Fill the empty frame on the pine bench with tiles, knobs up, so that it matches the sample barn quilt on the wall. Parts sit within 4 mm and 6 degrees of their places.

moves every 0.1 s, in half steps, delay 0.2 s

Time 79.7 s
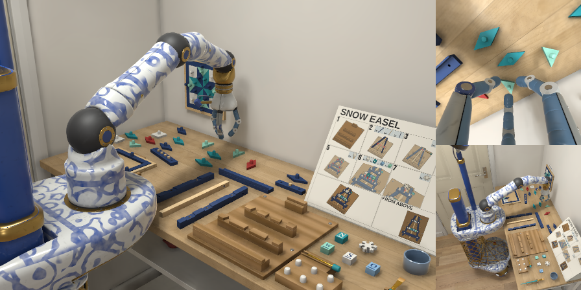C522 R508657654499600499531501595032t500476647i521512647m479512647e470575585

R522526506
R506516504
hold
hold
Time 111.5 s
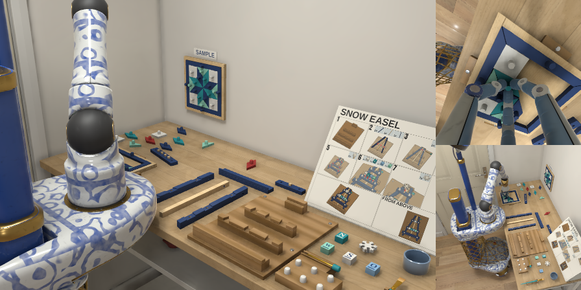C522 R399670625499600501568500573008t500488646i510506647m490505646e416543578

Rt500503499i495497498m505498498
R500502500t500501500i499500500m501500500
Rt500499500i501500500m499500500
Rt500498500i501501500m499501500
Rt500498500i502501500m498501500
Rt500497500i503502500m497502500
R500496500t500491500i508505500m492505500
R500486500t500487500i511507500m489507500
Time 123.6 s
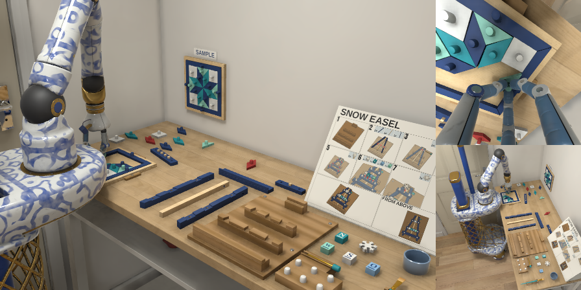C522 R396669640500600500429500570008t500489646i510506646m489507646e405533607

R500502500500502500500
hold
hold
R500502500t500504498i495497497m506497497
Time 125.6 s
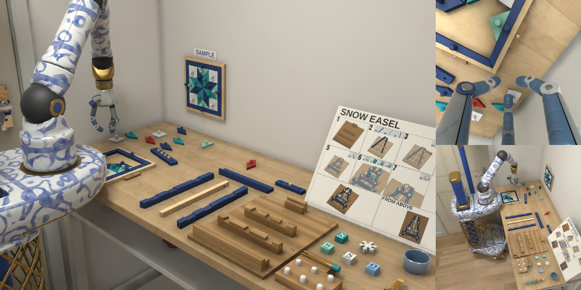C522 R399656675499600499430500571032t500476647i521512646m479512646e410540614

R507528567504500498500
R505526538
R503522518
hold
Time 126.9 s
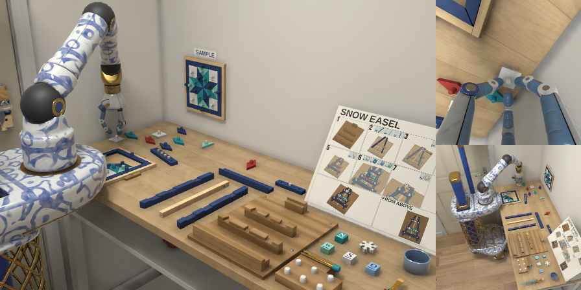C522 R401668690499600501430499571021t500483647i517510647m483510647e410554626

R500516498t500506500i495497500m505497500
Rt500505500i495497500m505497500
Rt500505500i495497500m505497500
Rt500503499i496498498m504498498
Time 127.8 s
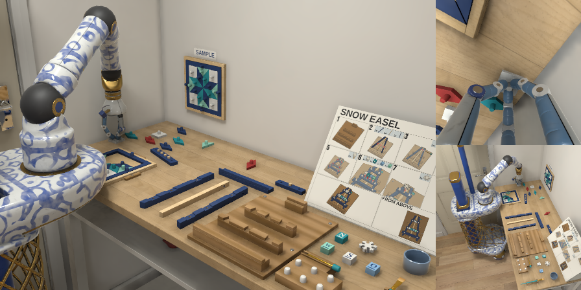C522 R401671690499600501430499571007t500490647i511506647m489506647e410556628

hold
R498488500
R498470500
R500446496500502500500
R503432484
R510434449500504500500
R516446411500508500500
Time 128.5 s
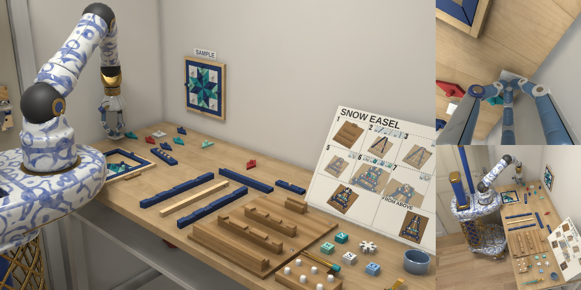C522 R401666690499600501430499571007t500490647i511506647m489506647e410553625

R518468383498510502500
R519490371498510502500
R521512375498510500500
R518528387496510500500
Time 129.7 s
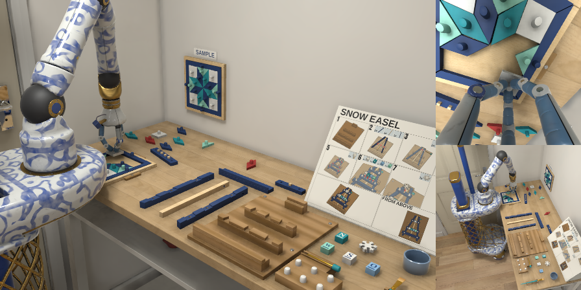C522 R408667648499600501439499579007t500490647i511506647m489506647e411534606

hold
R502502498498500498500
R502506498
R500508500
R500510500
R500510502
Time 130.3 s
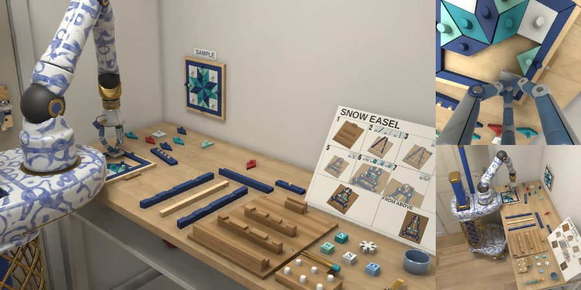C522 R408668648500600500439500579007t500490647i511506647m489506647e411535607

R500510502
R500508502
hold
hold
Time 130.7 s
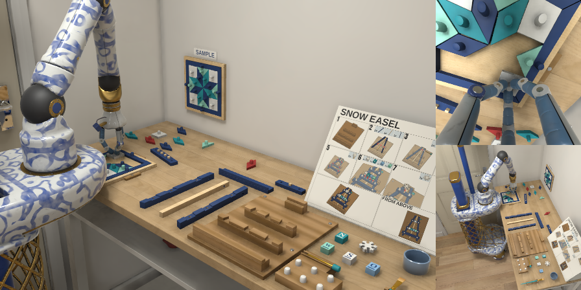C522 R408670648500600500439500579007t500490647i511506647m489506647e411536609

Rt500505497i493496496m507496496
R500502500t500502499i497498499m503498499
Rt500499500i501500500m499500500
Rt500499500i501501500m499501500
Rt500498500i502501500m498501500
R502500500t500498500i502502500m498501500
R502488500t500494500i504503500m496503500
R502474502t500487500i509506500m491506500
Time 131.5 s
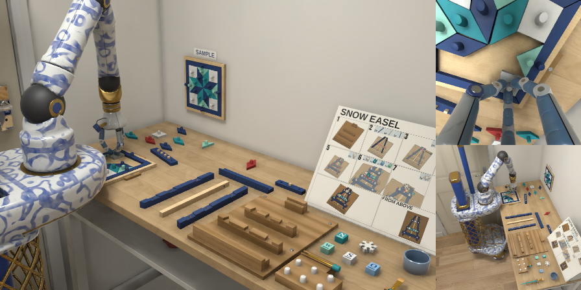C522 R408670649500600500439500579012t500488647i513507647m487507647e411536609

R509454515500508500500t500489500m493505500
R520442533500518500500t500494500i505503500m495503500
R538446565500536500500i501501500
R554458592500550500500e519522521
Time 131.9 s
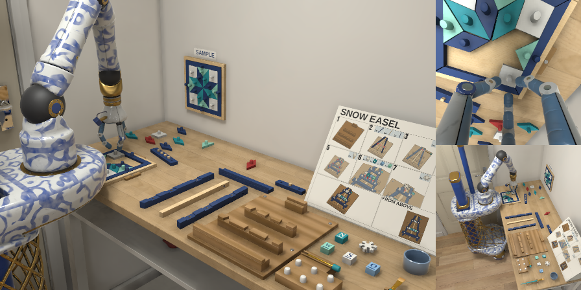C522 R410661652500600500444500583032t500476647i521512647m480512647e411533604

R563474609500558500500
R566486611500560500500
R566496613500562500500
R566504611502560498500
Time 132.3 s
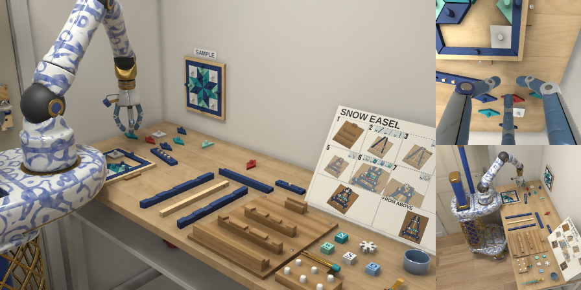C522 R422655673500600499480501598032t500476647i521512647m479512647e415540612

R563512605502556498500
R555518596502552498500
R545526577502542498500
R534530557504532498500
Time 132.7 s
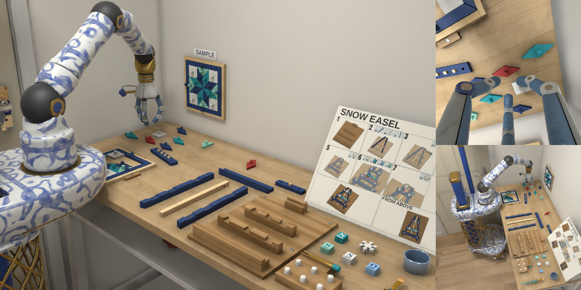C522 R435657695499600498521502598032t500476647i521512647m479512647e417558625

R520528533504518498500
R511522517502508498500
R504512506
hold
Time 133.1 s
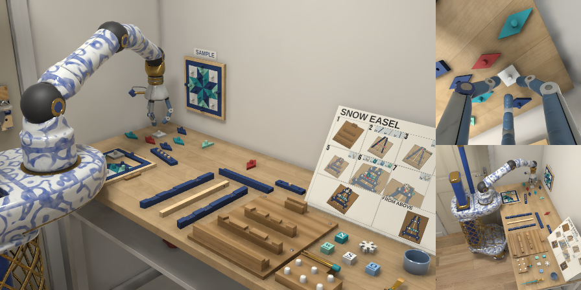C522 R439662703499600499536501593032t500476647i521512647m479512647e418569631

R500500500
hold
R500502500t500503500i498498500m503498500
R500516500t500505500i496497500m505497500
R500530500502502498500t500505500i496497500
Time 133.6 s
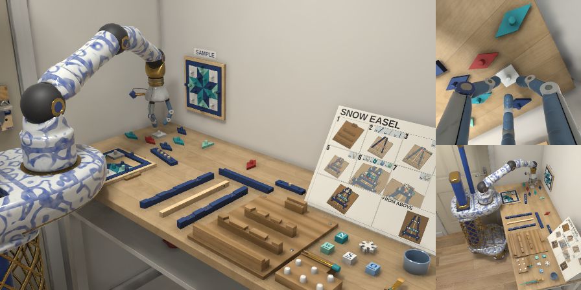C522 R439663704500600499536501593032t500476647i521512647m479512647e418570632

R500536500t500505500i495498500m505497500
R500534498t500505500i495498500m505497500
R502524498t500505500i495497500m505497500
R502514500t500505500i495497500m505497500
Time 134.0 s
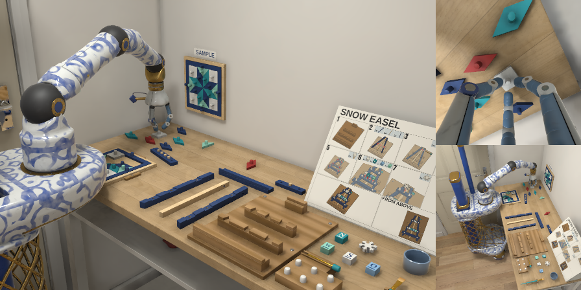C522 R439668704500600500537500593021t500482647i517509647m484509647e418572632

R500506500t500505500i495497500m505497500
Rt500505500i495497500m505497500
Rt500502499i497498498m504498498
Rt500505497i493496495m508495495
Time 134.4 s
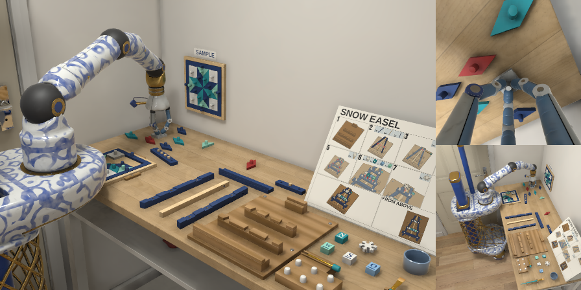C522 R440671704501600500537499593009t500488647i511507648m489506648e418574633

Rt500507496i491495494m509495494
hold
hold
Rt500506497
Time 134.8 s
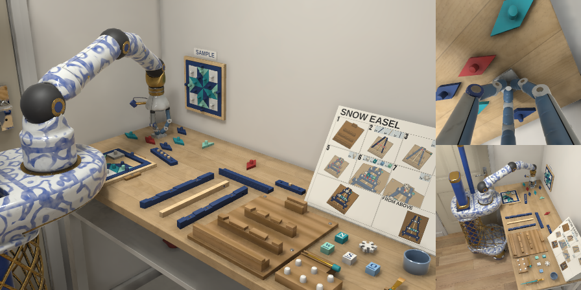C522 R440672703501600500537499593008t500488647i511506647m490506647e418574633

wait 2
R500486500
R500468498
R498446494
R497430482
R492430443
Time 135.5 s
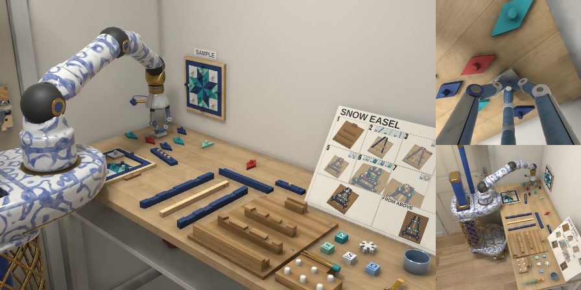C522 R440667703501600500537499593008t500488647i511506647m490506647e418570632

R485442405
R478460378498498502500
R475474368
R476486362498498502500
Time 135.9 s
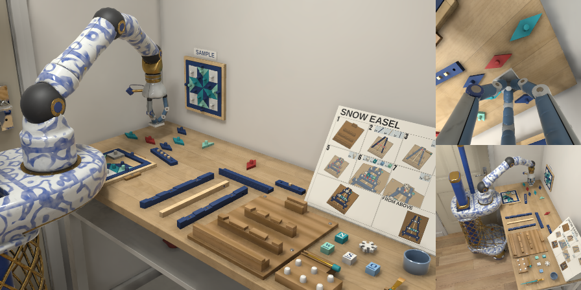C522 R438654689501600501537498593008t500488647i511506647m490506647e416548619

R476494360
R476504360496498502500
R476514362
R477526368496498500500
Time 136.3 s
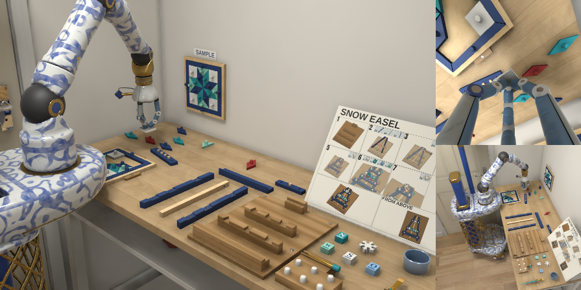C522 R433652661501600501535498594008t500488647i511506647m490506647e413532602

R480536380498498500500
R486546413
R490552445
R494546474
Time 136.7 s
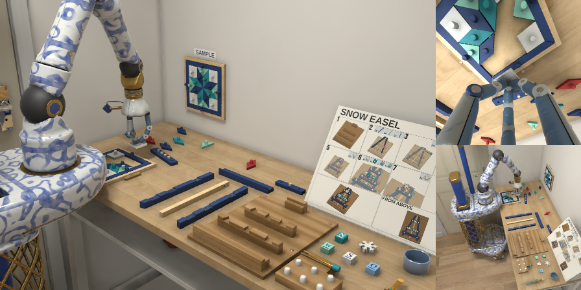C522 R429658635501600501534499594008t500488647i511506647m490506647e411527594

R497532490
R500514498
hold
hold
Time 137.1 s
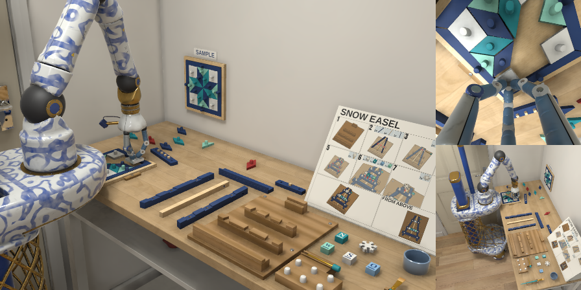C522 R428666630500600500534500594008t500488647i511506647m490506647e414530598

hold
R500502502
R500504502498498500500
R500506502
R500508500
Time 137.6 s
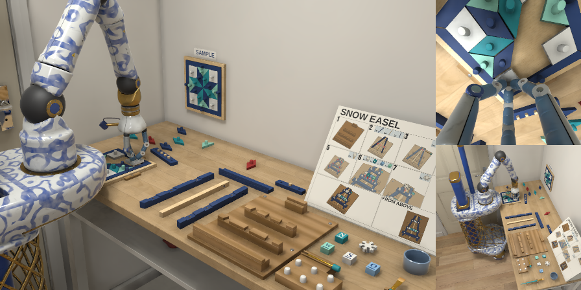C522 R428667630501600499534500594008t500488647i511506647m490506647e414530599

R500512500
R500512500
R502512500
hold
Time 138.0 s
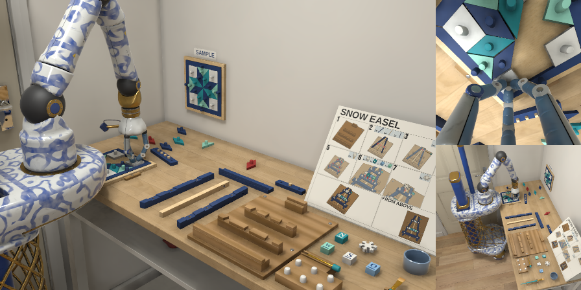C522 R428669630501600499533501594008t500488647i511506647m490506647e414531600

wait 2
R500502500t500505498i494496497m506496497
Rt500502499i498499499m502499499
Rt500499500i501500500m499500500
Ri501501500m499501500
Rt500498500i502501500m498501500
R500500500t500497500i502501500m498501500
R500490500t500494500i505503500m495503500
R502474500t500488500i509506500m491506500
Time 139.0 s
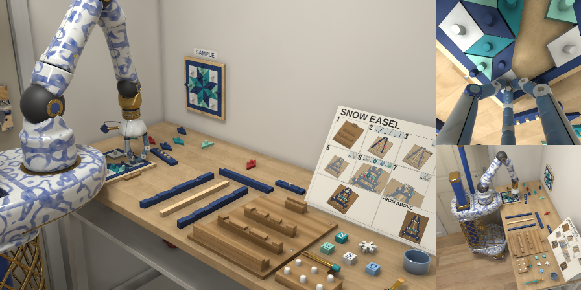C522 R428670630501600499533501594011t500487647i512507646m489506647e415532601

R513454509t500492500i507504500m492505500
R531442522m495503500
R559446544
R582456564
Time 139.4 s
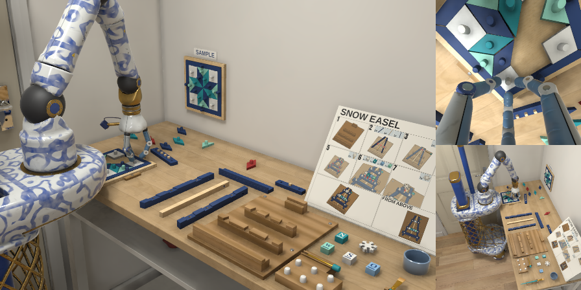C522 R430663631501600499533501594030t500476647i520511646m480511647e413529595

R597470575500498502500
R601482577
R603492577
R603496577502498498500
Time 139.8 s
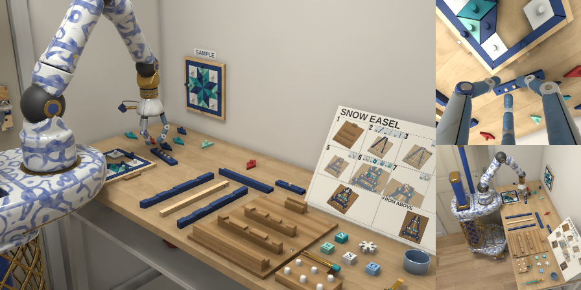C522 R447655645499600499532501595032t500476647i521512646m479512647e421534598

R603504577
R599510577502498498500
R593516573
R584522566
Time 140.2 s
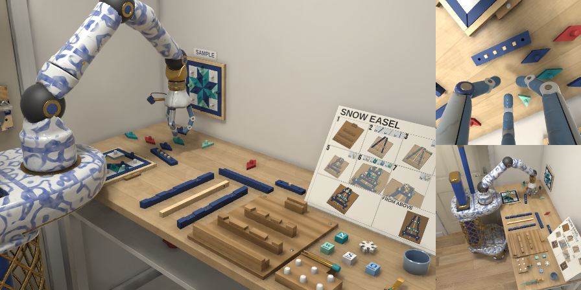C522 R468655661499600499531501595032t500476647i521512646m479512647e433549607

R566528553502498496500
R549532540
R530528524
R515522511
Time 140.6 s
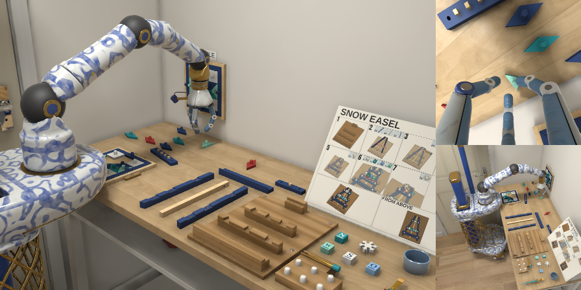C522 R482658673499600499530501595032t500476647i521512646m479512647e439563614

R504512504
hold
hold
hold
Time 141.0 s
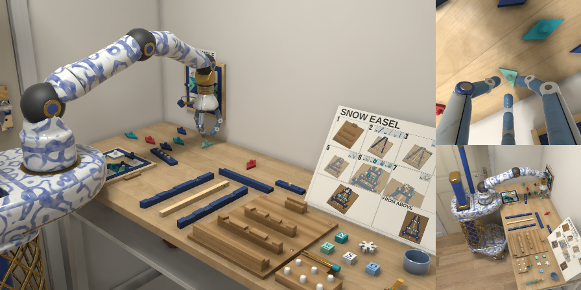C522 R486663676500600500530500595032t500476647i521512646m479512647e440571616

R500514502t500505500i496498500m504498500
R500530504
R500536504t500505500i496498500m504497500
R500532502500498500500t500505500i496498500m504497500
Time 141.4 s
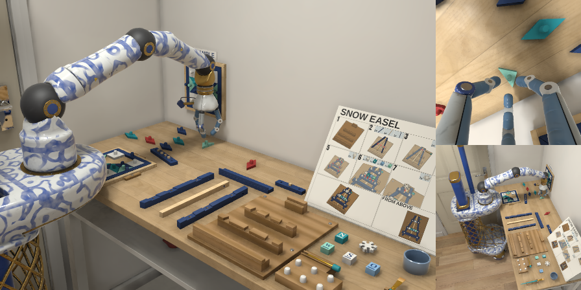C522 R486665677500600500530500595028t500478647i519511647m481511647e441573617

R500524500t500505500i496498500m504497500
R500516500t500505500i496498500m505498500
Rt500505500i496497500m505498500
Rt500505500i496497500m505498500
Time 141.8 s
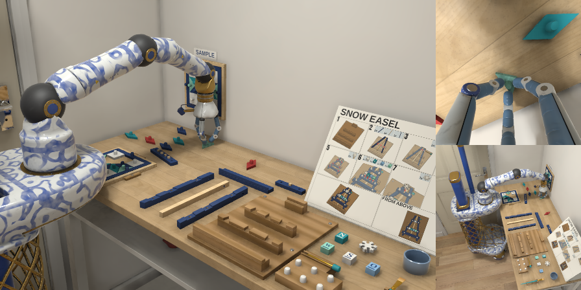C522 R486671677500600500529500596016t500485647i514508647m486508647e441576618

Rt500505500i495497500m505497500
Rt500502499i498499499m502498499
Rt500505497i494497496m506496496
Rt500507496i491495494m509494494
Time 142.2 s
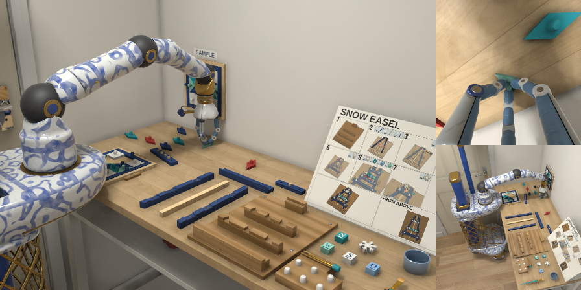C522 R486671677500600500529500596009t500488648i512506648m489507648e441576618

hold
hold
Ri492496496
hold
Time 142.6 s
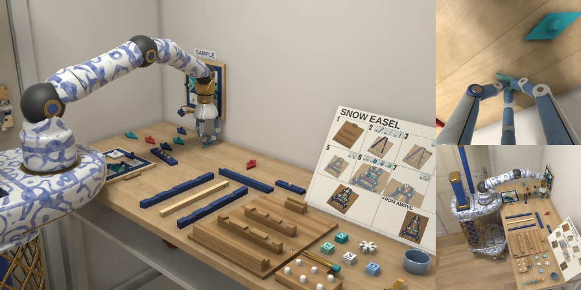C522 R486671677500600500529500596008t500489647i511506646m489506647e441576618

hold
R500486500
R498468498
R494446496500496500500
R485432491500490500500
R456432477500470500500
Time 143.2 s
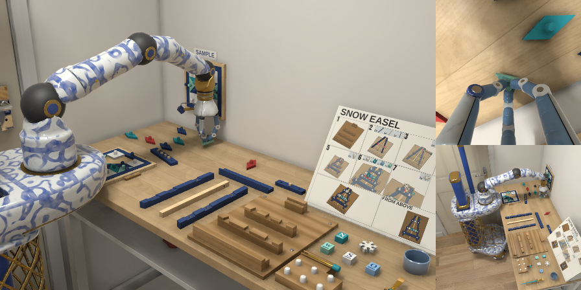C522 R486667677500600500529500596008t500489647i511506646m489506647e441574617

R425444461500448500500e477398450
R405460449500434500500
R399474447498428502500
R395484447498428502500
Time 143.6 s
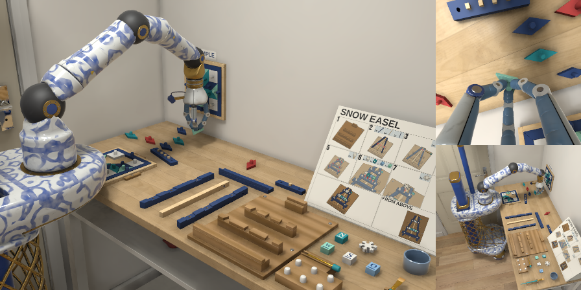C522 R473654670501600501497499600008t500489647i511506646m489506647e436552608

R395492447498428502500
R395498447498428502500
R397504447498428502500
R397510447498426502500
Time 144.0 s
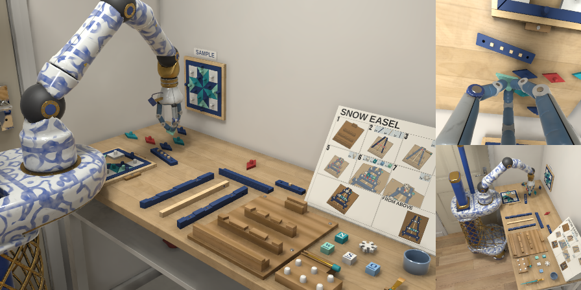C522 R454652660501600501453500588008t500489647i511506646m489506647e430541600

R397514447498428500500
R401524449498430500500
R407534453498436502500
R430546465498452502500
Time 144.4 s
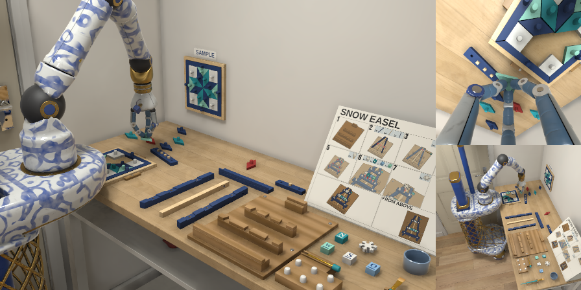C522 R431655647501600501412501548008t500489647i511506646m489506647e422531593

R456552477500468502500
R477544488500484502500
R492530495
R500516500
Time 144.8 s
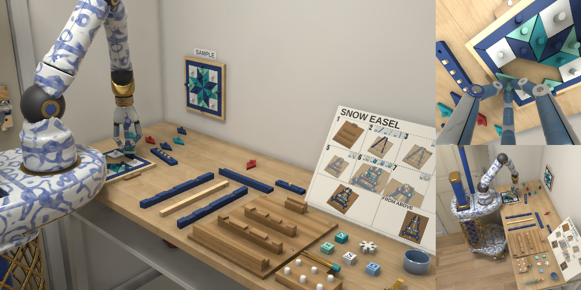C522 R420664641500600500403500524008t500489647i511506646m489506647e421532595

R500506500
hold
hold
Rt500507496i493495496m509496495
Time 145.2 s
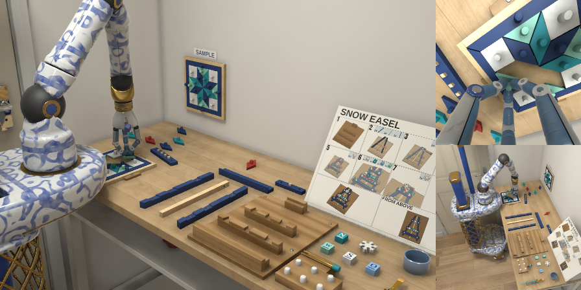C522 R420667641500600500403500524008t500489647i511506646m489506647e422535598

R500502502500500498500
R500504504500498498500
R500508504
R502510502
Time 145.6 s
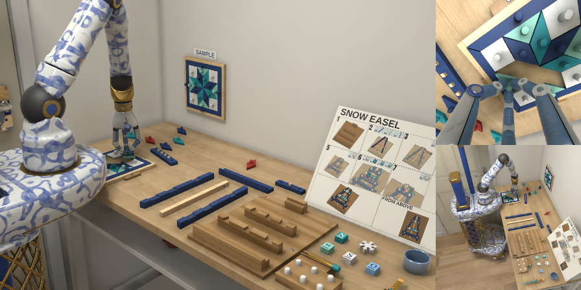C522 R420667641501600500403501523008t500489646i511506646m490506647e421535599

R502510500
R502510500
R502510500
hold
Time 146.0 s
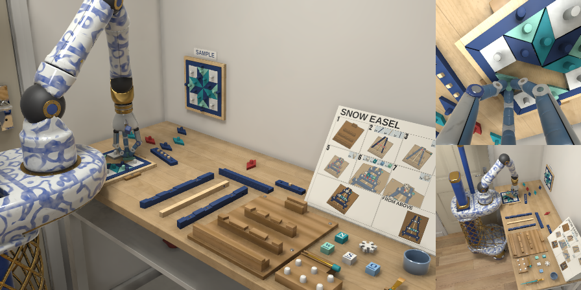C522 R420669642501600500403501523008t500489646i511506646m490506647e422536601

hold
Rt500505498i494497497m507496497
R500502500t500502499i498499499m503498499
Rt500499500i501500500m499500500
Rt500499500i501501500m499501500
Rt500498500i502501500m498501500
R500498500t500497500i502501500m498502500
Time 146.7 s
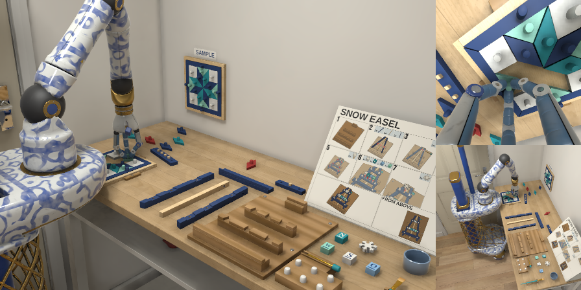C522 R420670642501600500403501523010t500488646i512507646m489507647e422536601

R500486500t500494500i505503500m495503500
R502470504t500489500i509505500m491505500
R511450519500500498500i507504500
R523438540502502498500t500495500
R541442571504502496500
